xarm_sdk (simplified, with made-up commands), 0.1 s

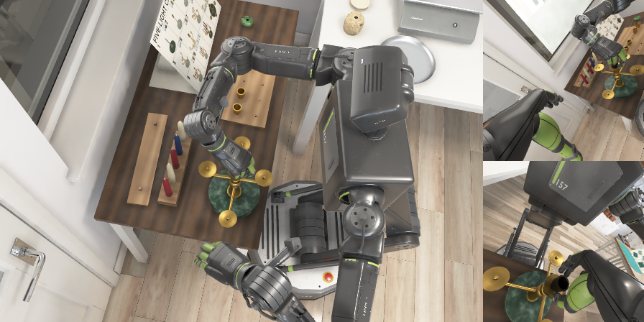R 341 8 232, 0 0 -100, -91 40 0, 39, tips 15 20 124, 24 73 126, 6 74 126, -10 40 66, -22 39 59. L 361 324 400, 0 0 -100, -76 64 0, 96, tips 15 12 123, 21 -106 124, 4 -106 125, -13 -107 122, -28 -104 102. Base. Camera 382 533 1448, -4 -41 -91, -100 -1 5
right.set_servo_cartesian([340.8, 8.2, 231.5, -179.8, 0.1, -113.8])
right.set_gripper_position(342)
right.move_thumb(14.9, 20.0, 124.2)
right.move_index(23.8, 73.4, 125.6)
right.move_middle(6.4, 73.8, 125.6)
right.move_ring(-10.0, 40.2, 65.7)
right.move_little(-21.8, 39.0, 59.2)
left.set_servo_cartesian([360.8, 323.6, 399.5, -179.9, 0.0, -130.1])
left.set_gripper_position(850)
left.move_thumb(15.1, 12.0, 123.1)
left.move_index(21.1, -105.7, 124.2)
left.move_middle(4.0, -106.2, 125.3)
left.move_ring(-12.5, -106.9, 121.5)
left.move_little(-28.1, -104.4, 102.2)
base.move(0.0, 0.0, 0.0)

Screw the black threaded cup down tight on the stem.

right.set_servo_cartesian([340.9, 8.2, 230.7, -179.6, 0.0, -114.0])
right.set_gripper_position(313)
right.move_thumb(14.8, 23.1, 124.3)
right.move_index(23.8, 69.8, 125.6)
right.move_middle(6.4, 70.3, 125.6)
right.move_ring(-10.0, 40.2, 65.6)
right.move_little(-21.4, 38.9, 58.6)
left.set_servo_cartesian([361.1, 324.3, 399.3, -179.9, 0.0, -130.1])
